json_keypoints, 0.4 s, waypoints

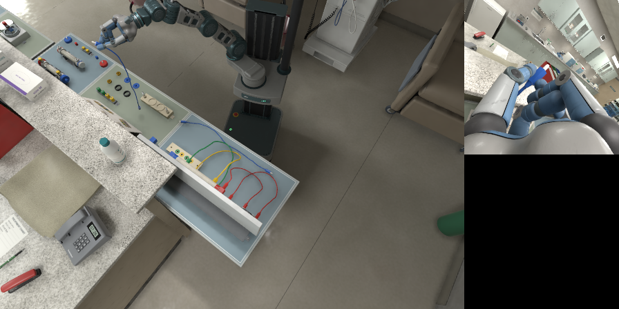R 480 -555 1456, 79 -60 -8, -61 -79 -4, 3, tips 0 -25 165, -17 0 125, 0 -3 144, 23 0 95. Base. Camera 1149 227 2247, -39 -14 -91, -29 96 -3
{"arm": {"points": [384.5, -481.9, 1465.4, 486.6, -545.4, 1456.2, 472.6, -563.6, 1455.3], "thumb": [0.0, -24.7, 165.3], "index": [-16.5, 0.0, 124.6], "middle": [0.0, -2.7, 143.8], "ring": [22.7, 0.0, 95.4]}, "base": [0.0, 0.0, 0.000]}

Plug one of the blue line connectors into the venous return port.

{"arm": {"points": [412.5, -453.0, 1489.3, 521.9, -503.1, 1495.0, 512.0, -520.5, 1495.2], "thumb": [0.0, 9.3, 149.0], "index": [-20.2, 0.0, 120.5], "middle": [0.0, -18.4, 131.0], "ring": [23.4, 0.0, 98.9]}, "base": [0.2, 0.0, 0.000]}
